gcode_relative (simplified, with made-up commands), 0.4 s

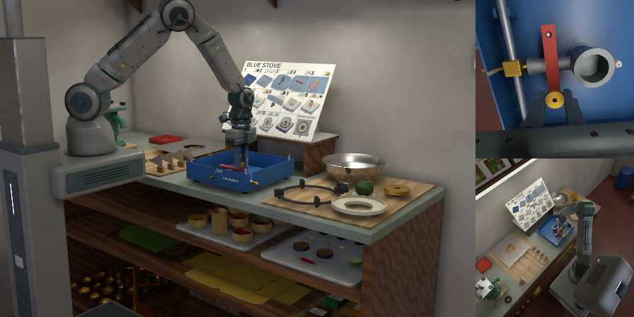R 458 -274 77, 0 1 -100, 100 2 0, 24. Base. Camera -855 -1404 508, 73 64 -23, 66 -75 0

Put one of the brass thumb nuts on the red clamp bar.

G91 G1 X-0.4 Y-0.2 Z-6.2 A-0.5 B0.4 C-43.8 S0.0
